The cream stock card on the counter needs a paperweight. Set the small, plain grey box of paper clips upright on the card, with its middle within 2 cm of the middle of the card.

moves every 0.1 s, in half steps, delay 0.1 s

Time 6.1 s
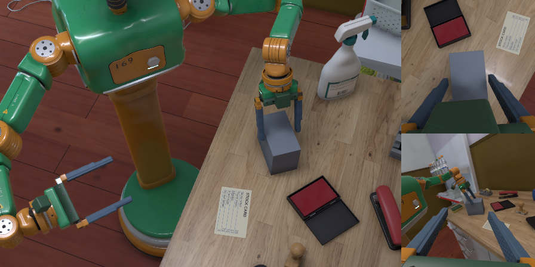C558 R448738372586511550544536418080e383728391 L535778418507595469403500477080e541726487

L501546496
L500530498500500500494
L498514500
L498510500500500500494
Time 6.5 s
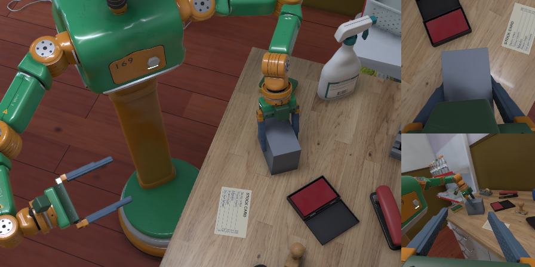C558 R447738372586511550544536418080e383728392 L535786417508594468403500477070e541729486

L500506500
L500506500500500502494
hold
L500500500
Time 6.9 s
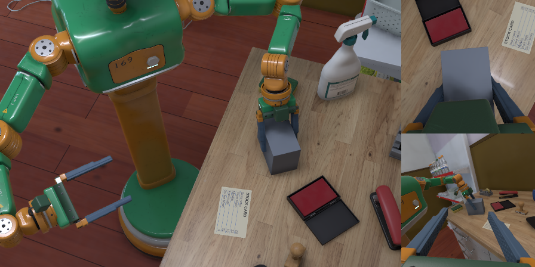C558 R447738372586510550544536418080e383728391 L535787417508594468403500477069e541729486

L500488500
L498468499
L495446497
L491440496
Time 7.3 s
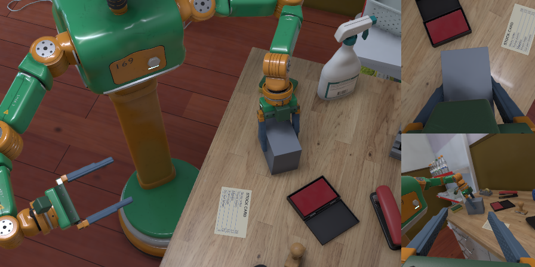C558 R448738372586511550544536418080e383728391 L535783416507595468403499477069e541728485

L488450495
L490470494
L495486497
hold
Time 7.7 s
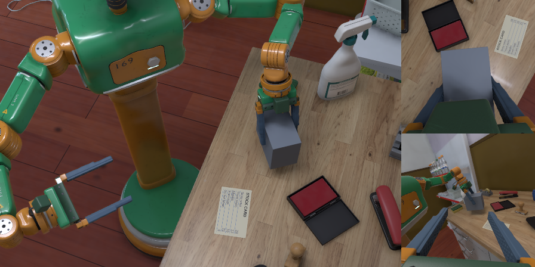C558 R448738372586510550544536418080e383728392 L533775415507595468403500477069e542728483

hold
hold
L488496491
L477496473500504498500
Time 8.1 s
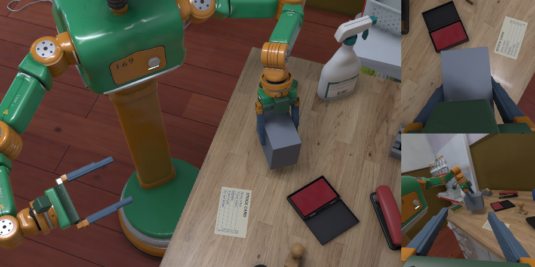C558 R448738372586511550544536418080e383728392 L534775414507595468403500477069e542728482

L461492448500510498500
L446488428498516500500
L433488417499522502500
L427490410498528500500
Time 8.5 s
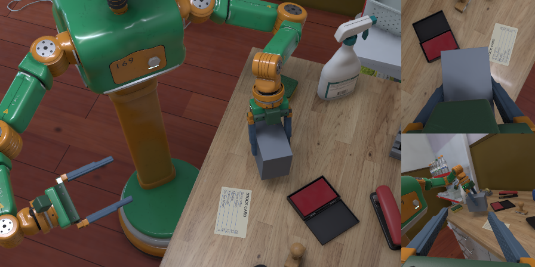C558 R448738372586511550544536418080e383728392 L527774405506595468401500483069e540733469

L425500407498528500500
L427512410496526501500
L438526422496520501500
L450534438498514500500
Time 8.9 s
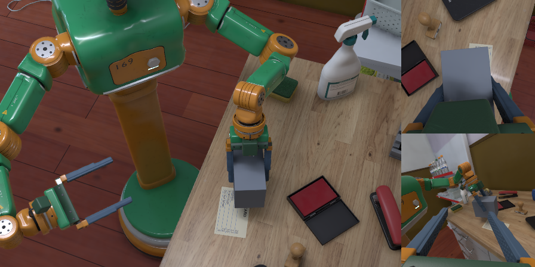C558 R447738372586511550544536418080e382728392 L510775383499595468400500504069e529736446

L471542464498508500500
L489542488
L499536502
L502524508
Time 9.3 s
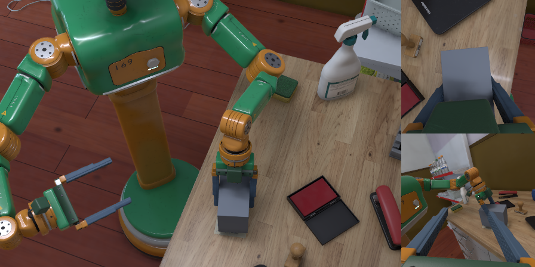C558 R447738372586510550544536418080e382728392 L505785376497595468400500509069e525740443

L501510506
L501504506
hold
hold
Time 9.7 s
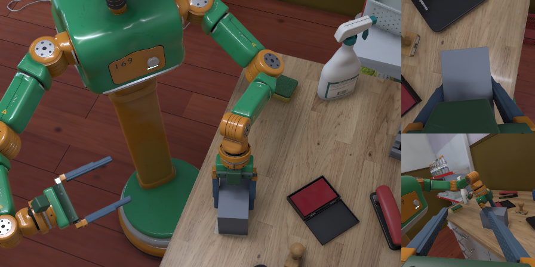C558 R447738372586510550544536418080e383728392 L505786376498594467400501509069e525740443

L500506502500500502511
hold
hold
L501500504
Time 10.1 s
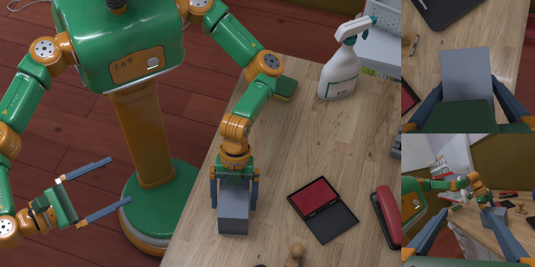C558 R447738372586510550544536418080e383728392 L505787376498595467400500509080e525741443

L502494508
L500482510
L502466516
L503450522
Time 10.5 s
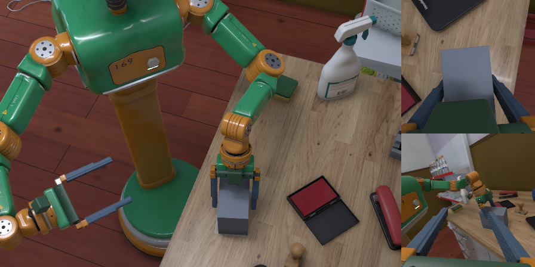C558 R447738372586510550544536418080e383728392 L505786377497594467400500509080e526740443

L503432530
L503420538
L502420545
L504428544e519462510
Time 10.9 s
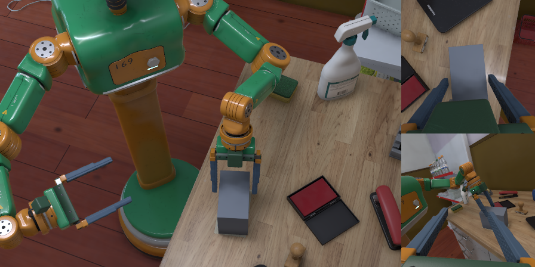C558 R447738372586510550544536418080e383728392 L505773382497594467400500509080e529735445

L502444536e517462510
L502462526e512468507
L500478518e508480506
hold
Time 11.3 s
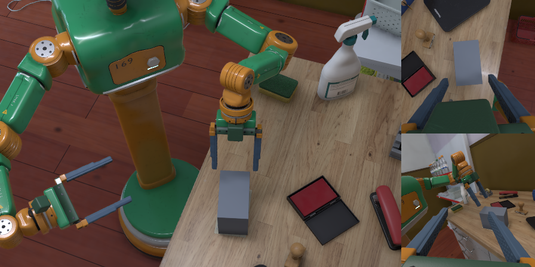C558 R447738372586510550544536418080e383728392 L506760389497594467400500508080e533727447

hold
hold
L500500502
hold
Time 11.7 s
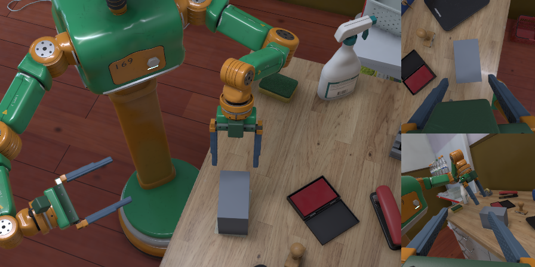C558 R447738372586510550544536418080e383728392 L506759390497594467400500508080e533727447

hold
hold
hold
hold
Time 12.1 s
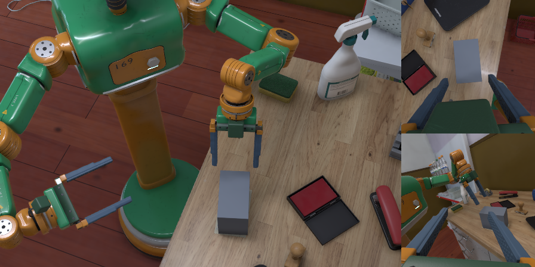C558 R447738372586510550544536418080e383728392 L506759390497595467400500509080e533727447

hold
hold
hold
hold
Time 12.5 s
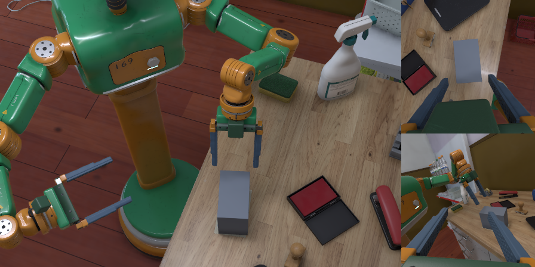C558 R447738372586510550544536418080e383728392 L506759390497595467400500509080e533727447

done
